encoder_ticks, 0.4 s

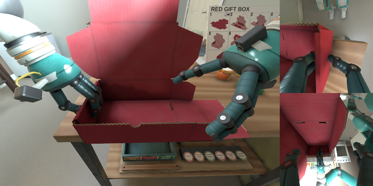R joints 39 66 -40 118 103 -58 -138, 360 -123 110, -3 72 -69, -100 -2 2, 126, tips 0 -78 144, 12 77 145, -12 78 144. L joints 48 47 -44 109 -107 83 147, 406 107 44, -1 -35 -94, 4 94 -35, 6, tips 0 12 144, 12 -11 145, -12 -12 146. Torso joints 484. Base. Head -4 37. Camera 195 -6 254, 80 -6 -60, -7 -100 0
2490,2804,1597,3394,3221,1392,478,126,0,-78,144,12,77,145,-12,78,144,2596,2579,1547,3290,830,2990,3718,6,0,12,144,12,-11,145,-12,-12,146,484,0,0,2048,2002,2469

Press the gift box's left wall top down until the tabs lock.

2554,2650,1532,3360,3141,1450,585,126,0,-76,145,12,74,147,-12,75,146,2595,2579,1548,3290,830,2989,3718,0,0,8,143,12,-7,143,-12,-5,144,484,0,0,2048,2002,2469
